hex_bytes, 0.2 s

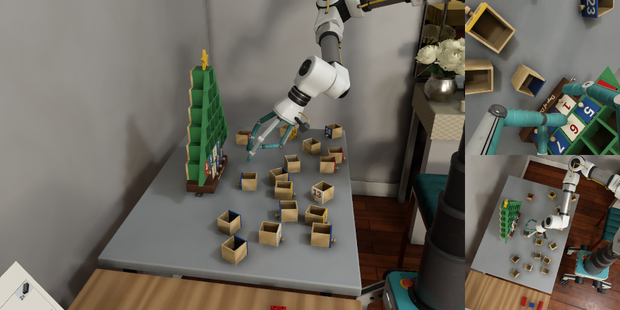R 41 546 1020, -56 83 1, -83 -56 3, 58, tips 0 30 179, 33 18 199, -33 19 200. Camera 653, -2 47 88, 100 5 0

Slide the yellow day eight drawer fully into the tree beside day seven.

9CD67271B8417868CCAB9800800800800800800800800800
